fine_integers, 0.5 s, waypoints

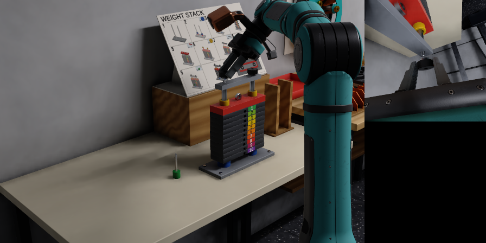R 637 -238 318, 14 69 -71, -98 20 0, 32. Camera -451 761 719, 74 -57 -35, -61 -79 -3
63742,-23773,31793,-15512,19070,6469,3224

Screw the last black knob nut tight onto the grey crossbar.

63768,-23865,31115,-15508,19069,6465,138
